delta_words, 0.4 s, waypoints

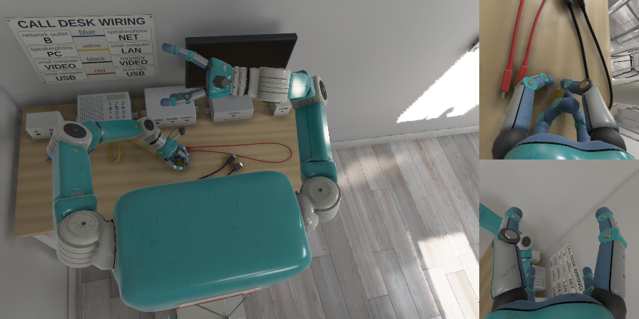R -58 566 468, -100 7 6, 6 4 100, 126, tips 0 -73 123, 72 0 123, 0 72 123, -72 0 123. L -37 1182 558, 69 68 -24, 64 -74 -23, 0, tips 0 12 124, 18 0 123, 0 17 79, -18 0 124. Base. Camera 1196, 13 89 44, 99 -15 0

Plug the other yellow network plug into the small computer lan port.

R right 0 L left 4 near 1 tipaway 1 ccw 6 tipleft 5t500500500i500500500m500500500 B500500500
